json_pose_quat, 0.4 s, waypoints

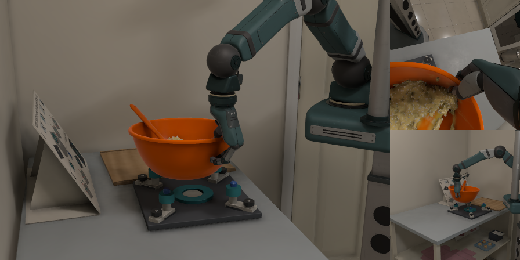R 239 549 194, 58 -16 -80, -76 25 -60, 0, tips 16 41 123, 22 55 127, 3 54 125. Base. Camera -313 1590 606, 48 -83 -28, -86 -50 0
{"arm": {"position": [0.239, 0.549, 0.194], "rotation": [0.196, -0.562, 0.764, -0.249], "gripper": 0.000, "thumb": [0.016, 0.041, 0.123], "index": [0.022, 0.055, 0.127], "middle": [0.003, 0.054, 0.125]}, "base": [0.000, 0.000, 0.000]}

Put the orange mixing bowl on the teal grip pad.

{"arm": {"position": [0.259, 0.525, 0.191], "rotation": [0.162, -0.463, 0.829, -0.270], "thumb": [0.016, 0.065, 0.113], "index": [0.019, 0.024, 0.110], "middle": [0.004, 0.041, 0.118]}}
